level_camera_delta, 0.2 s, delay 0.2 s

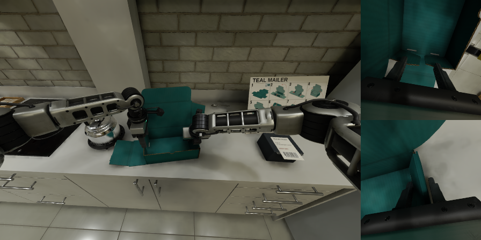R 61 465 390, -4 89 45, 100 0 9, 36. L -159 419 351, 0 100 1, 9 1 -100, 62. Base. Head 0 41. Camera 1324, 0 66 75, 100 0 0

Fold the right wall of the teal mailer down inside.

R506503501500500500486 L499508498498500500501 B500500500
